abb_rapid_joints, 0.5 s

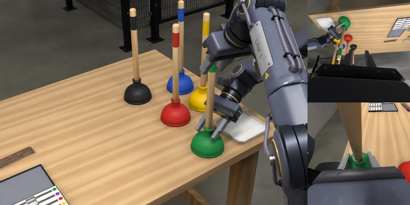R joints 2 40 -1 94 46 57 57, 503 -48 68, 1 84 -54, 100 -1 0, 52. L joints -31 -1 16 84 -31 81 -161, 394 95 402, 55 -12 -83, 34 94 9, 37. Torso joints 407. Camera -97 790 869, 59 -59 -56, -72 -69 -3
T_ROB_R: MoveAbsJ [2.4,39.9,-0.5,94.4,46.4,57.5,57.4], vmax, fine, tool0;
T_ROB_R: g_MoveTo 52.4;
T_ROB_L: MoveAbsJ [-30.7,-0.7,15.8,83.8,-31.4,81.1,-160.5], vmax, fine, tool0;
T_ROB_L: g_MoveTo 37.1;
Set_torso [406.9];

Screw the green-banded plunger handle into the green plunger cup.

T_ROB_R: MoveAbsJ [6.0,32.3,-3.4,90.2,41.7,69.9,62.0], vmax, fine, tool0;
